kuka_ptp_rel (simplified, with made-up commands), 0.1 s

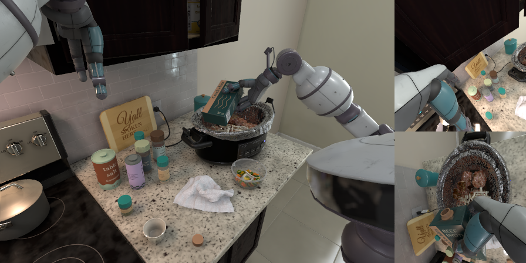R joints 100 59 -37 107 91 -83 152, 774 -259 286, 48 85 -23, 14 -33 -93, 51, tips 20 22 153, 30 93 155, 6 94 155. L joints 155 51 -77 103 -90 101 -128, 657 224 467, 0 0 -100, -100 0 0, 119, tips 21 14 152, 30 -130 154, 6 -130 154. Torso joints 366. Camera 136 278 620, 73 -45 -51, -52 -85 0

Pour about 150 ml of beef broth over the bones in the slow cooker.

R: PTP_REL {A1 1.53, A2 -0.33, A3 -0.79, A4 0.34, A5 -2.20, A6 -1.57, A7 -0.88}
R: GRIP(35.9)
